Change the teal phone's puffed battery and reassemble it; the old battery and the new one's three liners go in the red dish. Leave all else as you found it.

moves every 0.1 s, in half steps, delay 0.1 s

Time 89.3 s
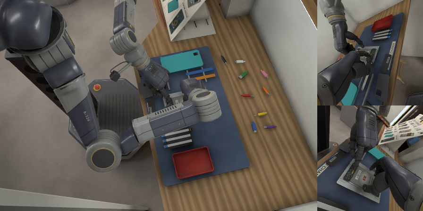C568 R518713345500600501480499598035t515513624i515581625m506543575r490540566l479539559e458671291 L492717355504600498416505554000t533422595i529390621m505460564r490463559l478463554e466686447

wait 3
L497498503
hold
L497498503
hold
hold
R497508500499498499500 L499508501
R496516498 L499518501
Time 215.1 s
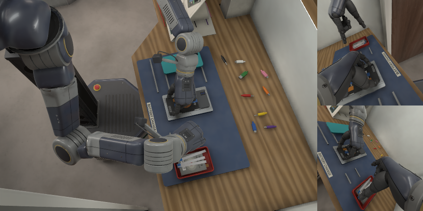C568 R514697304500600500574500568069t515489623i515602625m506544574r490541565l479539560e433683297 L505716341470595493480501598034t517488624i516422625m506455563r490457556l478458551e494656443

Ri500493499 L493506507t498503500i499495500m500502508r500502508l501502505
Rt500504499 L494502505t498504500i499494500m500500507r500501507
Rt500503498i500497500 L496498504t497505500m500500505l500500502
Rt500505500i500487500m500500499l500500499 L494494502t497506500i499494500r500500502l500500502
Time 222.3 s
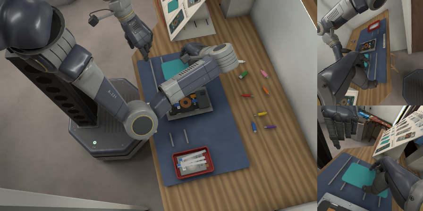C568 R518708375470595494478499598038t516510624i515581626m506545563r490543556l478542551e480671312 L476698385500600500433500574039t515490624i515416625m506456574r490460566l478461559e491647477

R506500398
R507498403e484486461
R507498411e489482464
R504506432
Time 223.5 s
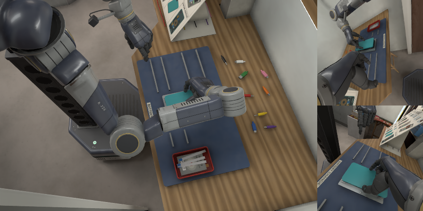C568 R520711345470595494478500598038t516510624i515581626m506545563r490543556l478542551e473670300 L476698385500600500433500574039t515490624i515416625m506456574r490460566l478461559e491647477

R500514503
R499512501499500499500
R499510501
R499508501
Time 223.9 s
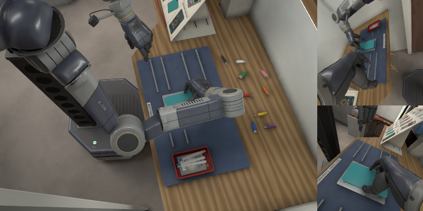C568 R520715345470595493478500598038t516510624i515581626m506545563r490543556l478542551e473671301 L476698385500600500433500574039t515490624i515416625m506456574r490460566l478461559e491647477

R499508501
R499512501
R500516500
R500520500
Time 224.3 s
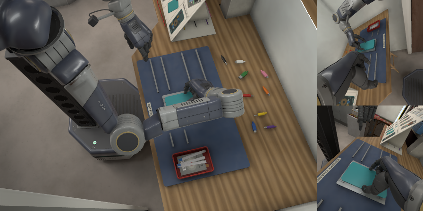C568 R521715345470595494478500598038t516510624i516581625m506545563r490543556l478542551e473671301 L476698385500600500433500574039t515490624i515416625m506456574r490460566l478461559e491647477

R500522500
R500522500
hold
hold
R499514499t498519498i499485498m500500501l500499501
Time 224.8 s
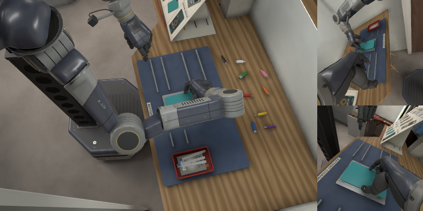C568 R521716346470595494478499598038t518509624i517580625m506545563r490543556l478542551e474670302 L476698385500600500433500574039t515490624i515416625m506456574r490460566l478461559e491647477

R496508498t498507500i499496500m500499505r500498504l501498503
R496504498t497495501i498509501m500501507r500496506l501498506
R497500500t498490500i499514500m500499509r500498505l501498507
R496498501t497487499i498516499m500499507
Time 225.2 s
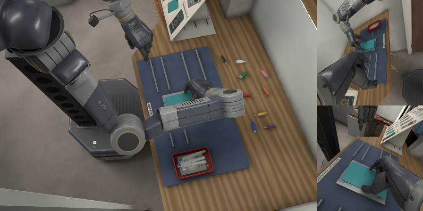C568 R521716345470595494478500598039t517510625i516582626m506545568r490540561l478540555e473671302 L476698385500600500433500574039t515490624i515416625m506456574r490460566l478461559e491647477

R496496501t498488499i499514498r500500502
R497490500i500503499r500500502l500500501
R497488500t500501500i500499500r500500502
R497484500i500497501r500500502
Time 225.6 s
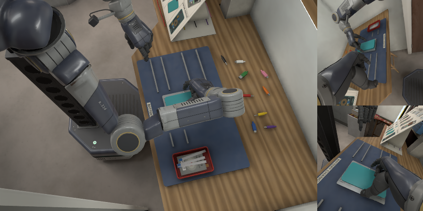C568 R521715345470595493478500598059t515496624i515596625m506543574r490540564l478539559e473671301 L476698385500600500433500574039t515490624i515416625m506456574r490460566l478461559e491647477

R499480501r500500502
R499470501e508486491
R496458498e507476481
R490450482500508497500e489470461
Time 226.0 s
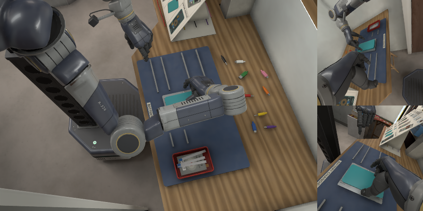C568 R520709345470595493478500598055t515499624i515594626m506543574r490540566l478539559e473669300 L476698385500600500433500574039t515490624i515416625m506456574r490460566l478461559e491647477

R484450464500516492500e468472446
R476464446501522486500e442490447
R470480436499526484500e425510457
R470486433499528484500e420518470
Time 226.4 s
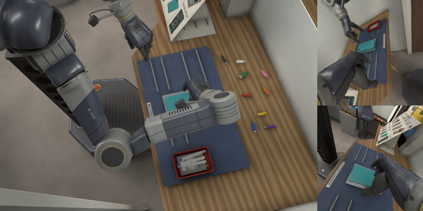C568 R517700336477597497491501600055t515499624i515594626m506543574r490540566l478539559e466665290 L476698385500600500433500574039t515490624i515416625m506456574r490460566l478461559e491647477

R473486433499528484500e420518480
R473486433498528483500e421518487
R471488435498528483500e422518494
R474488440499526484500e432514499
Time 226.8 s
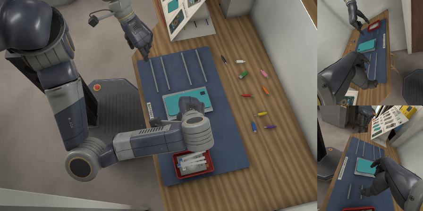C568 R511698321490599500514502599055t515499624i515594626m506543574r490540566l478539559e447669285 L476698385500600500433500574039t515490624i515416625m506456574r490460566l478461559e491647477

R476488446499522487500
R483492459499516490500
R487494474499512493500
R492496488
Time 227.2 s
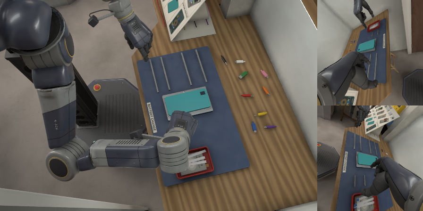C568 R507696310500600501529500596055t515499624i515594626m506543574r490540566l478539559e434672285 L476698385500600500433500574039t515490624i515416625m506456574r490460566l478461559e491647477

hold
R499498501
hold
hold
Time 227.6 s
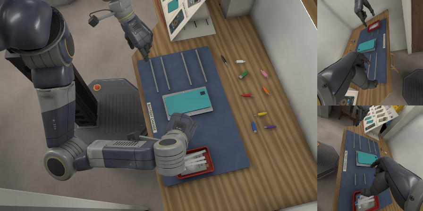C568 R507695309500600500530500595055t515499624i515594626m506543574r490540566l478539559e432673286 L476698385500600500433500574039t515490624i515416625m506456574r490460566l478461559e491647477

hold
hold
hold
hold
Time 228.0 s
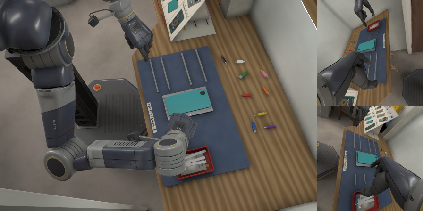C568 R507695309500600500530500595055t515499624i515594626m506543574r490540566l478539559e432672286 L476698385500600500433500574039t515490624i515416625m506456574r490460566l478461559e491647477

hold
hold
hold
hold
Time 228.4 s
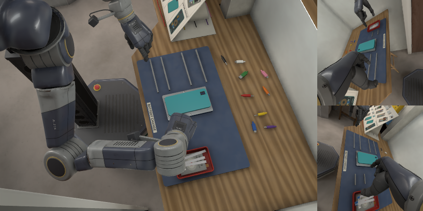C568 R507695309500600500530500595055t515499624i515594626m506543574r490540566l478539559e432672286 L476698385500600500433500574039t515490624i515416625m506456574r490460566l478461559e491647477

done
